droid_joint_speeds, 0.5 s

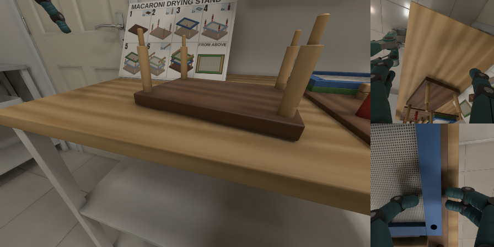R joints 73 78 -30 62 -101 94 -78, 574 -541 28, 8 1 -100, -23 -97 -3, 40, tips 0 -29 129, 12 28 131, -12 28 130. L joints 83 96 -36 108 -66 93 45, 455 323 153, 2 -24 -97, 99 10 0, 126, tips 0 75 145, 12 -74 147, -12 -74 147. Torso joints 379. Base. Head 7 29. Camera 185 11 108, 87 10 -48, 12 -99 0

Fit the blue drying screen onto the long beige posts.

[0.00, 0.00, 0.00, 0.00, 0.00, -0.01, 0.00, 0.68, 0.000, 0.000, 0.000, 0.000, 0.000, 0.000, 0.000, 0.000, 0.000, 0.00, 0.00, 0.00, 0.00, 0.00, 0.00, 0.00, 0.00, 0.000, 0.000, 0.000, 0.000, 0.000, 0.000, 0.000, 0.000, 0.000, 0.000, 0.000, 0.000, 0.000, 0.00, 0.00]
